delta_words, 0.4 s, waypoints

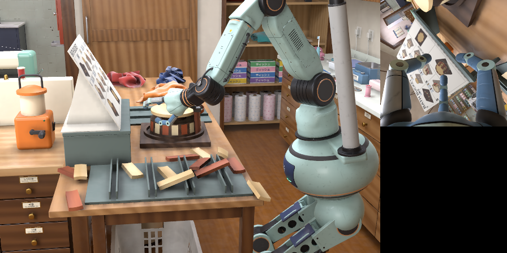R -120 463 1669, -71 40 58, -38 47 -79, 56, tips 0 -36 146, 32 18 147, -31 18 146. Base. Camera 633, 0 30 95, 100 0 0

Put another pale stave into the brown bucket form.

R right 24 down 5 near 107 tipaway 19 ccw 28 tipright 9t500501500i500500500m500500500 B500500500
